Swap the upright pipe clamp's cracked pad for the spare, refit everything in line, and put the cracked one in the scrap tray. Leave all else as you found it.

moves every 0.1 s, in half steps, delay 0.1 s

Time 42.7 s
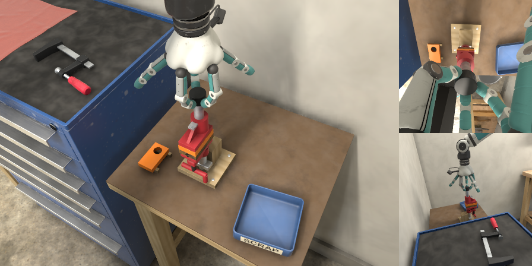C550 R496615372500600500523500403028t500478647i612464630m512519647r487518646l388464629e425514309

R499496497500396500500i493502506m488476484l506502505
R501496498500396500500t500528482i493502505l506502505
R501496498500396500500i495502504m489476484l506502505
R501496498500396500500i496501503m490475484l506502504
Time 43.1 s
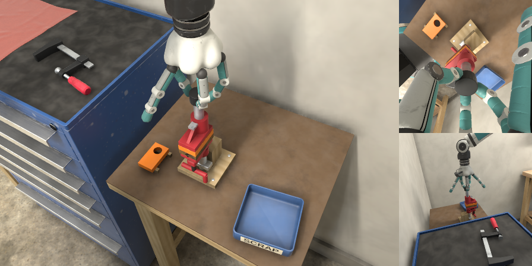C550 R496615372500600500585500447026t500480646i604466637m510519646r488517645l395466635e425514309

R501496498500396500500i495502503l506502504
R499494497500396500500i498501501l506502504
R498494499500396500500l506502504
R498494499500396500500i497501502
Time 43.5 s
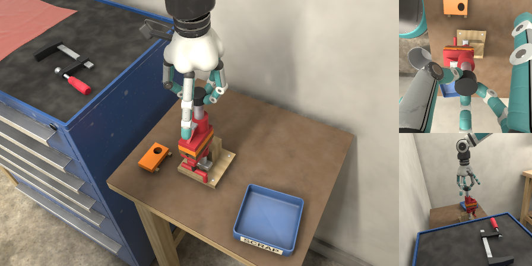C550 R496615371500600500597500523026t500480646i598468641m511519646r488517645l402468641e425514309

R498494499500396500500i495501503m490474484
R498494499500396500500
R498494499500396500500
R498494499500396500500
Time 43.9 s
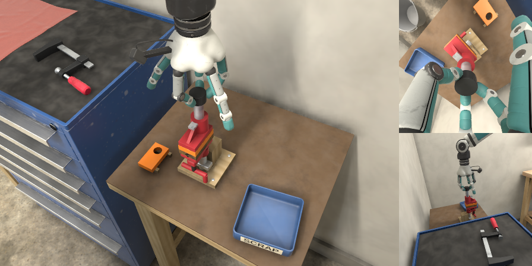C550 R497615371500600500552500585026t500480646i595469643m511519646r488517645l406470643e425514309

R496494498500396500500m491474484
R496494498500396500500
R496494498500396500500
R497494496500396500500
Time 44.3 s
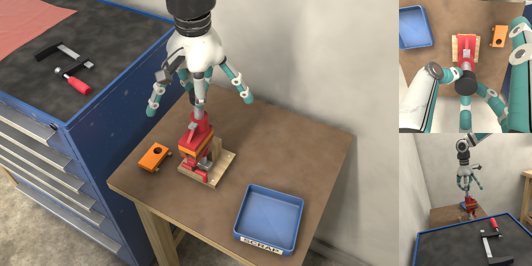C550 R497615372500600500477500597026t500480646i594469643m511519646r488517645l406470644e425514309

R497494496500396500500i499501500r513481487
R497494496500396500500m492473483
R497492496500396500500
R497492496500396500500i497501501r512481487
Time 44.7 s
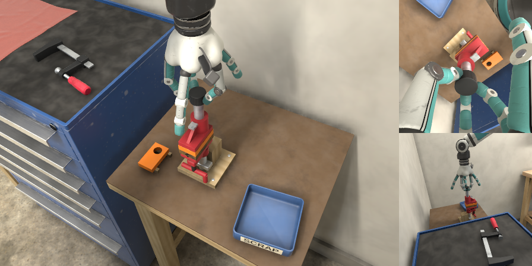C550 R497615372500600500415500552026t500479646i593470644m511519646r488517645l406470644e425514309

R498494495500396500500
R498492495500404500500
R498492495500416500500
R500494496500442500500
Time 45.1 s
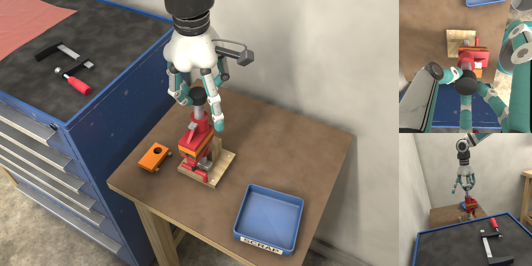C550 R496615372501600500402500479026t500479647i590471644m512518646r489516645l406470644e425514309

R501494494500474500500
hold
hold
R501494494500504500500t500521488m492481489r507486492
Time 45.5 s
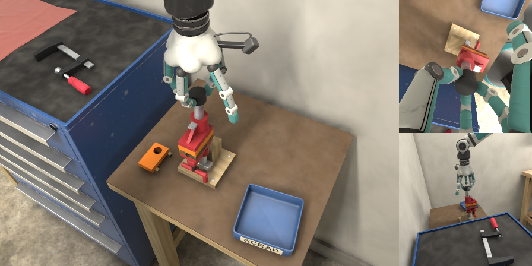C550 R496615372501600500411501454026t500479647i590471644m512518646r489516645l406470644e425514309

R500496496500506500500t500506497m498494497r502496498
R500496496500506500500t500499500m500501500r500501500
R501496494499506502500
R500498496499510502500m501500500r500500499
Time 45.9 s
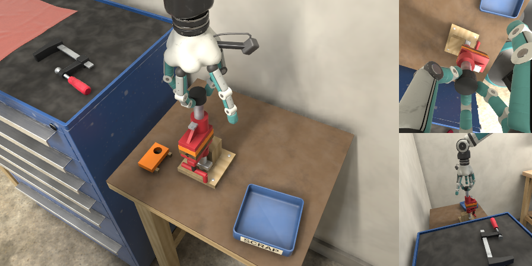C550 R496615372501600500410501456028t500477647i590471644m513519647r489518646l406470644e425514309

R500498496500516500500t500500499m501500499r500500499
R500498496500534500500t500498499m502502499r498502499
R500498496502556501500t500493499i508497496m505506500r495506500l493498495
R499500497502580501500t500490499i513496492r492509500l489496493
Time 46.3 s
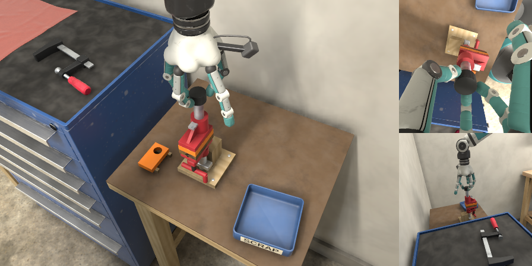C550 R496615372500600500405500470032t500475647i590471644m514520646r488519646l406470644e425514309

R499498497500596500500t500493500i513496492r494506501l489496492
R499498497500602500500t500497500i513496491m502502500r497503501l489496491
R499498497500604500500i509497493l491497493
R499498497500604500500t500501500i508497494l493498494
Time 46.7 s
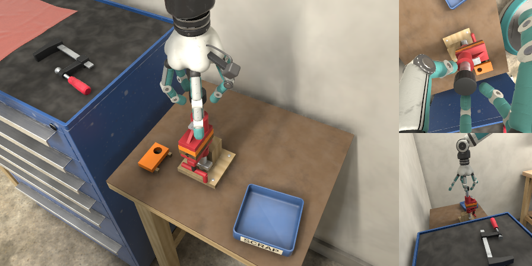C550 R496615372500600500411500545049t500467646i606466635m518525646r481527646l394465634e425514309

R501498498500604500500i505498495l495499496
R501498498500604500500
R499500497500604500500i501500499
R499498497502604501500
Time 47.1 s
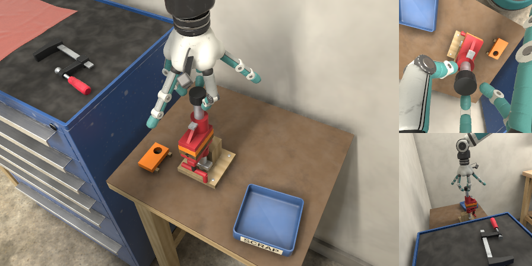C550 R496615372500600500460500592048t500468646i611464631m519526646r481526646l387464629e425514309

R499498497502604501500i502499498
R499498497500602500500i504499496
R499498497500602500500
R499498497500604500500
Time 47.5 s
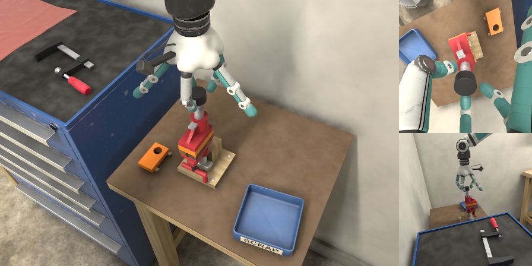C550 R496615372500600500536500593048t500468646i610464632m519526646r481526646l387464629e425514309

R500498496500604500500
R499498497502604501500
R501498498502604501500
R501498498500604500500
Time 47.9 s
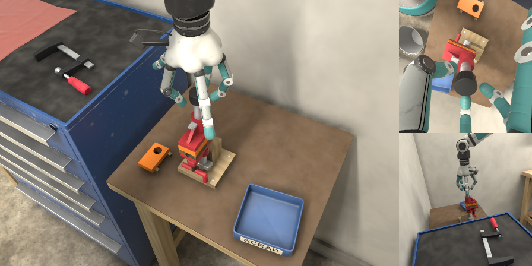C550 R496615372500600500592500540048t500468646i611464631m519526646r481526646l387464629e425514309

R499498497500604500500
R499498497500604500500
R500498496500604500500
R499500497500602500500
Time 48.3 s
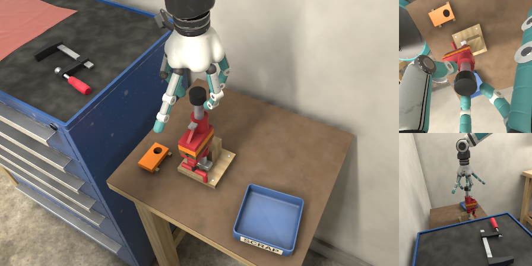C550 R496615372500600500593500463048t500468646i611464631m519526646r481526646l387464629e425514309

R499498497500602500500
R499498497500604500500
R499498497501604498500
R499498497501604498500
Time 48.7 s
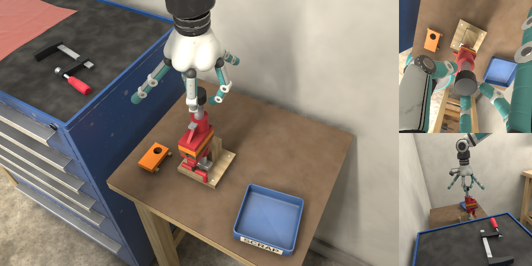C550 R496615372500600500531500405048t500468646i611464631m519526646r481526646l387464629e425514309

R499498497502604501500
R499498497502596501500
R499498497500584500500
R499498497500556500500
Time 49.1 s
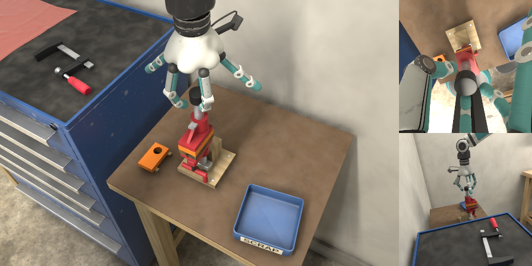C550 R496615372500600500465500406048t500468646i611464631m519526646r481526646l387464629e425514309

R499498497500524500500
hold
hold
R501498498500498500500t500501500i502499498m499499500r501499500
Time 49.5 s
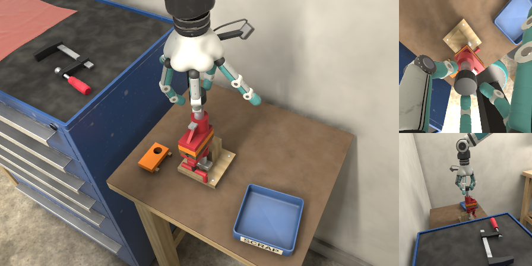C550 R496615372500600500442500418048t500468646i611464631m519526646r481526646l387464629e425514309

R501498498500496500500t500504500m498496500r502496500
R499498497500494500500
R499498497500494500500t500504500m497496500r503496500
R499498497500492500500t500504500i502499498m497497500r503496500
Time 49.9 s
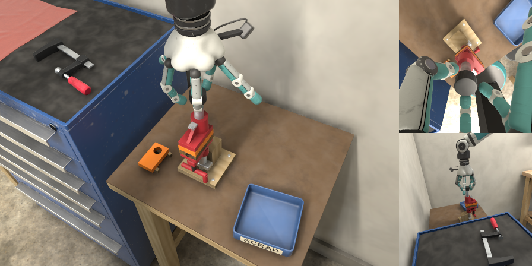C550 R496615372500600500445500417043t500471646i611464631m517523646r482524646l387464629e425514309

R500498496500484500500t500504500m497497500r503496500
R500498496500466500500t500504500m497496500r503496500
R499498497500444500500t500504500m497496500r503496500
R499498497500422500500t500499500m497496500r503496500
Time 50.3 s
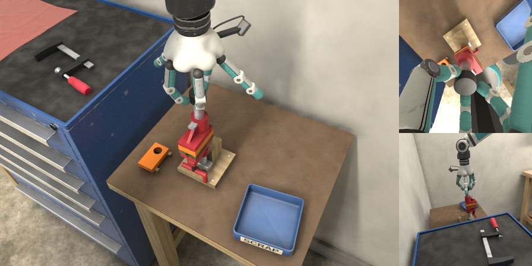C550 R496615372500600500458500409033t500475646i612463630m514520646r486520647l387464629e425514309

R499498497502406501500m501500500r503496500
R501498498502398501500m501499499r502498500
R501498498501396498500t500510496i499500500m495492496r505494496l501500501
R501498498501396498500t500521489i497501503m489484490r512487489l504501503
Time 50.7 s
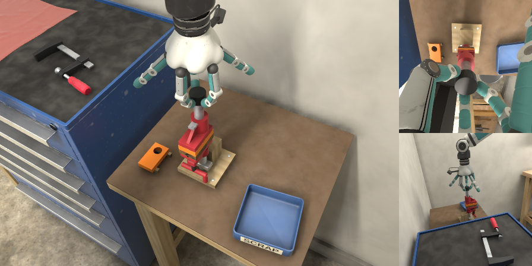C550 R496615371500600500523500403031t500474646i612463630m513519647r486516648l387464629e425514309

R501496498500396500500t500529483i494502505m484477484r518480483l507502506
R501496498500396500500t500526483i494502505
R501496498500396500500i493502505l506502505
R501496498500396500500t500525484i494502505l506502505
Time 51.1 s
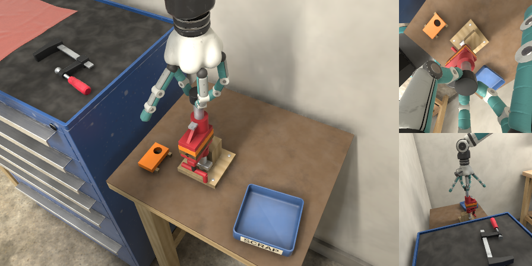C550 R496615371500600500585500448026t500479645i606465635m512518646r486515646l392465634e425514309

R498494499500396500500i494502504l506502505
R498494499500396500500i494502504l506502504
R498494499500396500500i497501502m484478484
R498494499500396500500i496502502
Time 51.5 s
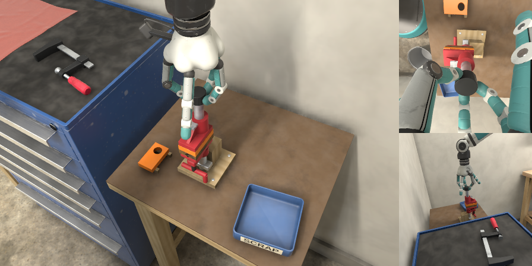C550 R496615371500600500597500523026t500479645i599468640m512518646r486515646l399467639e425514309

R498494499500396500500i496502502l504501502
R498494499500396500500l505501503
R498494499500396500500i496501502l505502503
R498494499500396500500i496501502l504501502
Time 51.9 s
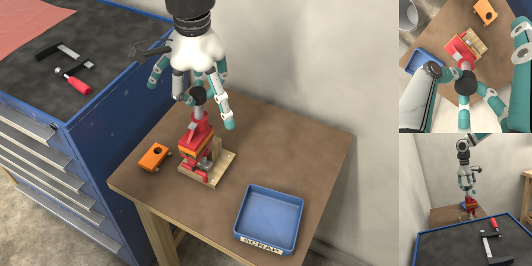C550 R497615372500600500552500585026t500479645i594470643m512518646r486515646l404469642e425514309

R496494498500396500500
R496494498500396500500i497501501r519481484l502501501
R497494496500396500500l502501501
R497494496500396500500
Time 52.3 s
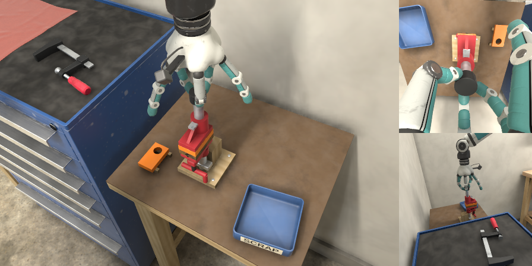C550 R497615372500600500477500597026t500479645i591471645m511518646r486515646l408470644e425514309

R497494496500396500500
R497492496500396500500
R497492496500396500500r519482484l502500500
R497492496500396500500
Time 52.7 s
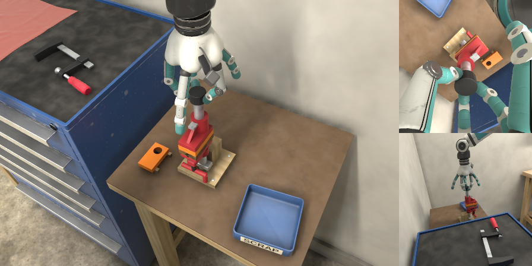C550 R496615372500600500415500552026t500479645i589471645m511518646r486515646l409471645e425514309

R497492496500396500500
R497492496500404500500
R498492495501416498500
R498492495501442498500
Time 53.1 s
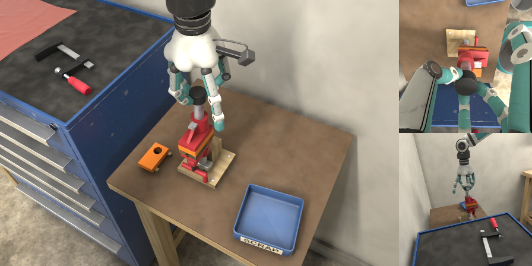C550 R496615372500600500402500479026t500479645i589471645m512518646r486515646l411471645e425514309

R500492496500474500500m483479483r519482484
hold
hold
R500494496500504500500t500518490m488484489r514487490
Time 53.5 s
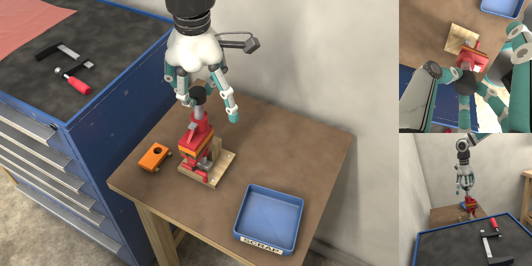C550 R496615372500600500411500454026t500479645i589471645m512518646r486515646l411471645e425514309

R500496496500506500500t500505498m496495498r504496498
R500496496500506500500t500499500m500501500r500501500
R500496496500506500500m500501500
R500498496500510500500t500500499r500501499
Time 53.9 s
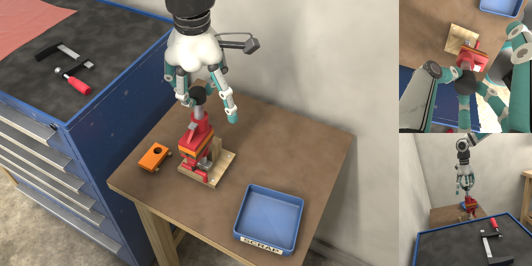C550 R496614372500600500410500456028t500478646i589471645m512518647r485516647l411471645e425514309

R499498497500516500500t500500499m500501499r500500499
R499498497500534500500t500497499i503499499m502503499r498503499l497499499
R499498497500556500500t500492500i510497494m506507499r496508499l490497495
R499498497500578500500t500490501i516495491m506507500r496509500l484495491
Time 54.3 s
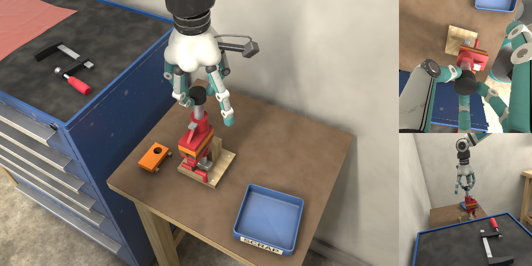C550 R496614372500600500405500470032t500476645i590471645m513520646r484517646l411471645e425514309

R499498497501594498500t500494502i516495490m504505501l484495490
R499498497501602498500t500498501i513496490r499503501l486496490
R499498497502604501500l491497493
R499498497502604501500l494498495
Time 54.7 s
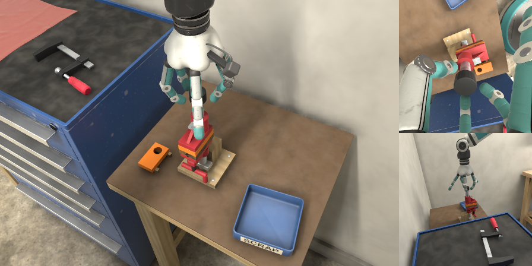C550 R496614372501600500407501536049t500467647i608465634m518526647r481526646l394465635e425514309

R499498497500604500500i502499498
R499498497500604500500
R501498498500604500500
R499498497500604500500
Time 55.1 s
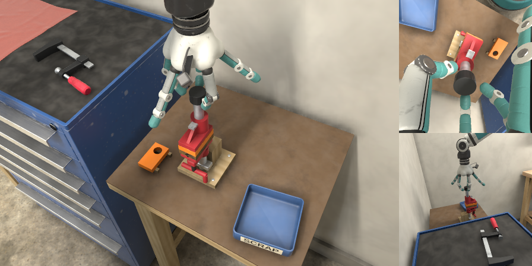C550 R496614372500600500460500591049t500468647i607465635m519526647r481526647l388463630e425514309

R499500497502604501500
R499498497502604501500
R500498496500604500500
R499498497500602500500
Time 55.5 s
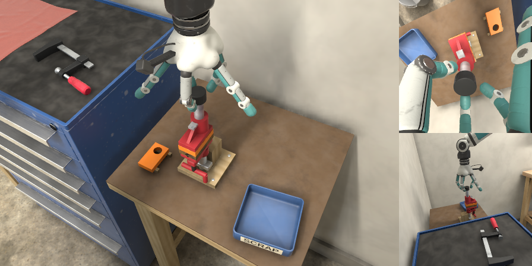C550 R496614372500600500536500593049t500468647i607465635m519526647r481526647l388463630e425514309

R499498497502602501500
R501498498502604501500
R502498496500604500500
R499498497500604500500
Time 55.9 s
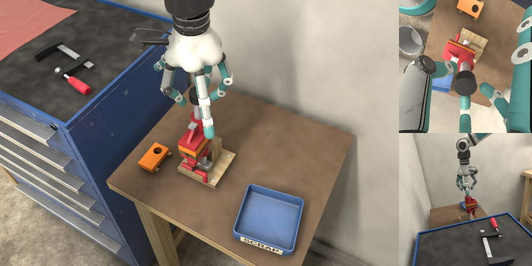C550 R496614372500600500591500540049t500468647i607465635m519526647r481526647l388463630e425514309

R499498497500604500500
R499498497500604500500
R499498497502604501500
R499498497502604501500
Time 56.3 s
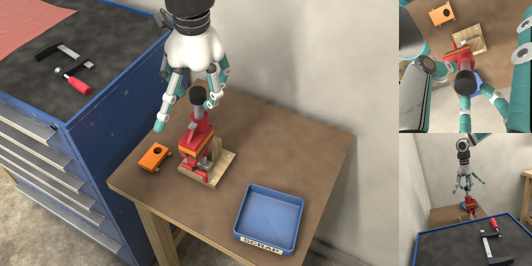C550 R496614372500600500593500464049t500468647i607465635m519526647r481526647l388463630e425514309

R500498496500604500500
R499498497500604500500
R499498497500602500500
R499498497500602500500
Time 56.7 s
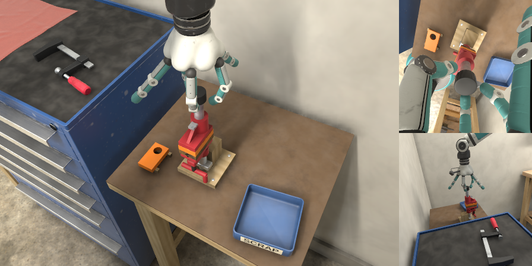C550 R496614372500600500540500408049t500468647i607465635m519526647r481526647l388463630e425514309

R499500497500604500500
R499500497500596500500
R499498497500584500500
R499498497500558500500
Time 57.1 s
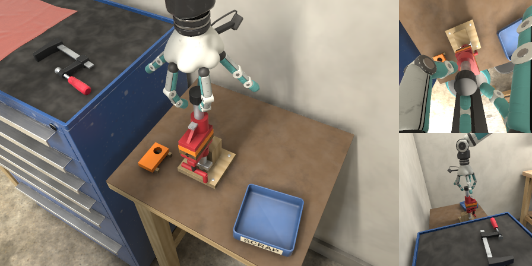C550 R496615372500600500466500406049t500468647i607465635m519526647r481526647l388463630e425514309

R499498497501524498500
hold
R499496497500500500500
R501498498
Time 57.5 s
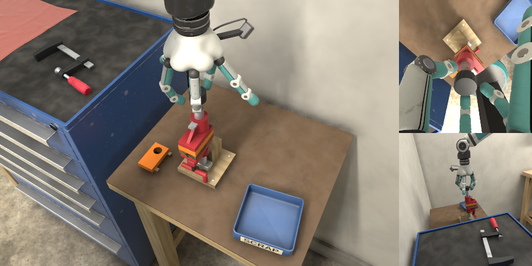C550 R496615372500600500443500418049t500468647i607465635m519526647r481526647l388463630e425514309

Ri506498494m500499500r501500500
R499498497500498500500t500504500m498496500r503497500
R499498497500496500500t500505500m497495500r503496500
R499498497500496500500t500505500r503496500
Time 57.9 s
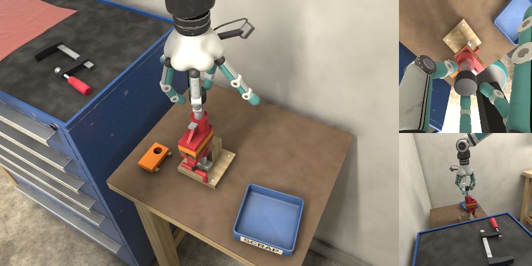C550 R496615372500600500443500418047t500468647i608465634m518525647r482525647l388463630e425514309

R499498497500496500500t500505500m497495500r503495500
R499498497500492500500t500505500m497495500r503495500
R499498497500488500500t500505500m497495500r503495500
R500498496500474500500t500505500m496495500r504495500
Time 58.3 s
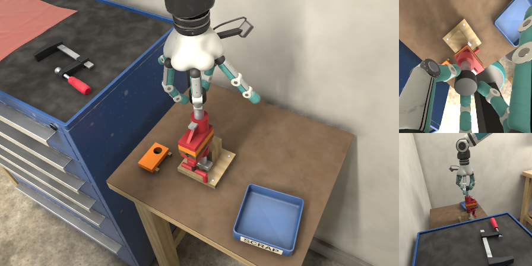C550 R496615372500600500447500416034t500475647i608465633m515520647r485520647l388463630e425514309

R499498497502454501500t500505500m499499500r504495500
R499498497502430501500t500502499m498498499r502499499
R499498497500410500500t500513493i503499497m493489493r508491493l501501501
R499498497500400500500t500523486i500501500m487481487r513483487l504501504
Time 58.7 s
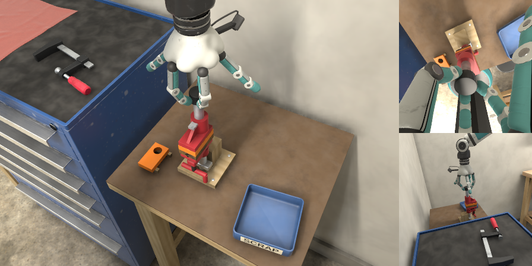C550 R496614372500600500478500402029t500478648i608465633m513519648r487517648l388463630e425514309

R499498497500396500500t500528481i497501503m484477483r516479483l507502506
R499496497501396498500i495501504
R499494497501396498500i496501503l506502505
R499494497500396500500i496501503l506502505
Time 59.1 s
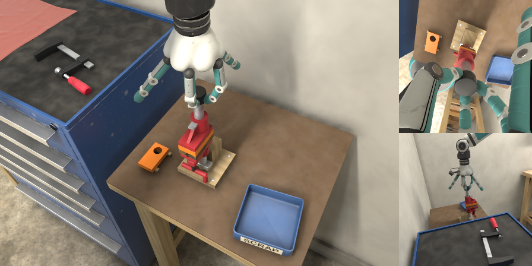C550 R496615372500600500552500415025t500480646i605466636m513517647r487516646l393465634e425514309

R499494497500396500500l506502505
R499494497500396500500
R499494497500396500500
R499494497500396500500i498501501r516480484
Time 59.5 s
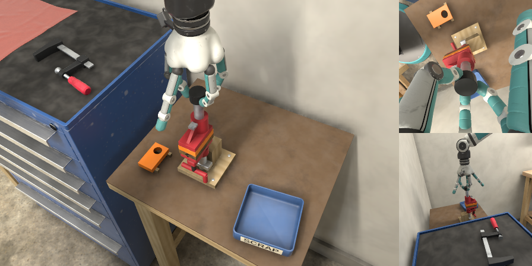C550 R496615372501600500597499477025t500480646i601467639m512517647r487516646l399467639e425514309

R499494497500396500500
R498494499500396500500
R498494499500396500500i497501502
R499494497500396500500i495501503r517480484
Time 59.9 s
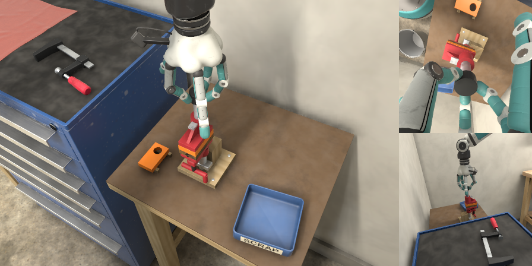C550 R496615372500600500585499552025t500480646i599468640m512517647r487516646l400467640e425514309

R499494497500396500500
R499498497500396500500
R499500497498396499500
R499498497498396499500
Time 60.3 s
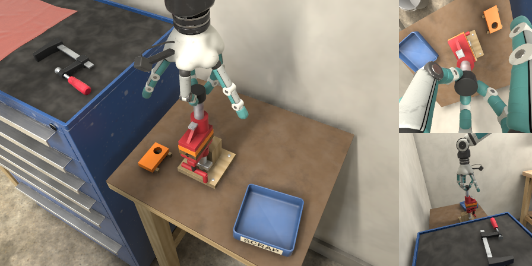C550 R496614372500600501523499597025t500480646i595469643m513517647r488517646l400467640e425514309

R498498499500396500500
R499498497500396500500
R499498497500396500500
R499496497500398500500
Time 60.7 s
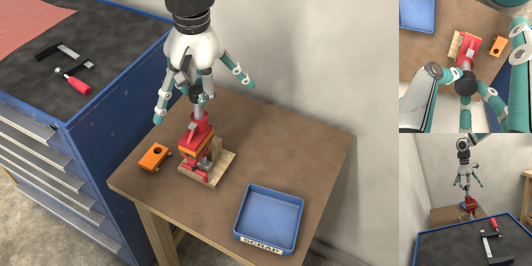C550 R496614372500600500447500585025t500480646i594469643m513517647r488517646l400467640e425514309

R499496497500398500500
R499496497500396500500
R499498497500396500500
R499498497500400500500
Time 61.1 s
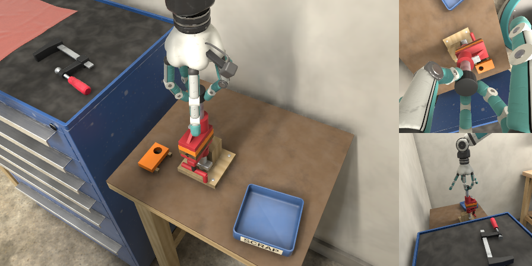C550 R496614372500600500403500523025t500480646i594469643m513517647r488517646l400467640e425514309

R499498497500410500500
R499498497501430498500
R499498497501462498500t500525483i499501500m483478483
hold
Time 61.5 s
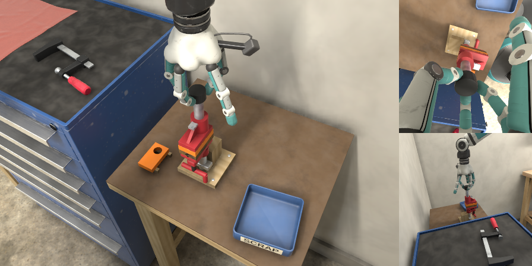C550 R496614372500600500409500459025t500480646i594469643m513517647r488517646l400467640e425514309

hold
R500480496i497501501
R499462497
R500456500500506500500
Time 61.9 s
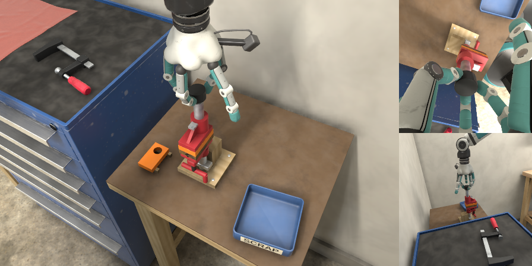C550 R496612372500600500411500454025t500480646i592470644m513517647r488517646l400467640e424513308

R498462504499514502500
R497482514500534500500
R496506525500554500500
R496522536502574501500
